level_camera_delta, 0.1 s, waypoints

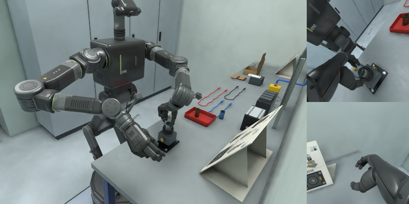R 46 469 539, 70 69 18, 25 0 -97, 50, tips 15 14 124, 24 79 125, 6 79 125, -10 41 66, -21 39 59. L 105 516 800, 0 100 0, 45 0 -89, 43, tips 13 -18 124, 23 -78 125, 5 -74 125, -10 -43 56, -22 -42 51. Base. Camera 1516, 3 46 89, 100 -6 0

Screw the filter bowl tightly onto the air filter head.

R501500501501499500500t500500500i500500500m500500500r500500499l500500500 L502500501500461499504t501502500i500496500m500497500r500501500l500500500 B500500500
